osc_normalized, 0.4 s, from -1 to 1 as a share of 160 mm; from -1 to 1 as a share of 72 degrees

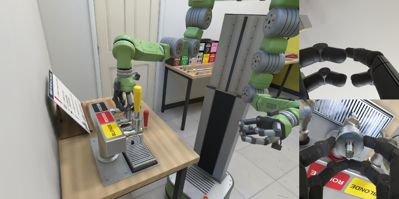R 627 -159 241, -1 0 -100, -20 98 0, 33, tips 18 -24 146, 18 25 146, -18 4 139, -18 -5 140. L 522 282 293, 92 -36 -16, 40 85 35, 0, tips 0 0 147, 18 -11 108, -18 -11 108, -18 11 108. Base. Camera 1010 352 605, -64 -62 -45, -71 70 4

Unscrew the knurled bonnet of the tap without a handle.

[-0.055, 0.067, 0.002, 0.001, -0.001, 0.654, 0.71, 0.000, 0.000, 0.000, 0.000, 0.000, 0.000, 0.000, 0.000, 0.000, 0.000, 0.000, 0.000, 0.000, 0.000, 0.000, 0.000, 0.000, 0.000, 1.00, 0.000, 0.000, 0.000, 0.000, 0.000, 0.000, 0.000, 0.000, 0.000, 0.000, 0.000, 0.000, 0.000, 0.000, 0.000]
